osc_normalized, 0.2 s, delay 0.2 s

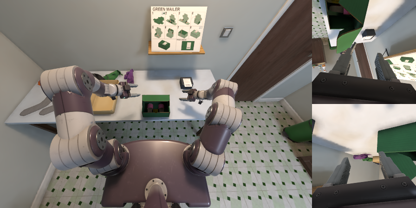R 571 -231 924, 45 66 -60, -89 40 -22, 70. L 476 132 1100, 47 -67 -57, 88 27 40, 56. Base. Head 0 57. Camera 13 0 1649, 54 0 -84, 0 -100 0

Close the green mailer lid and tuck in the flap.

[0.000, -0.002, -0.001, 0.000, 0.000, 0.000, -0.49, 0.074, -0.290, 0.013, 0.089, -0.002, -0.095, -0.20, 0.000, 0.000, 0.000, 0.000, 0.000]
